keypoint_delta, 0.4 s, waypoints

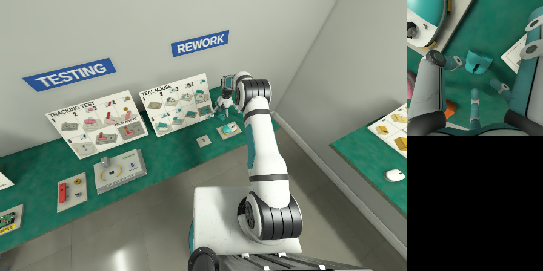R 140 826 731, 0 100 -1, -20 1 98, 66, tips 0 -41 143, 113 -36 129, 24 33 143, -24 33 143, -112 -36 130. Base. Camera 870, 0 84 54, 100 0 0

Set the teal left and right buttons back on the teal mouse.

R497529496511501518490500484t500509498i494501505m496493498r504494498l504501503 B500500500
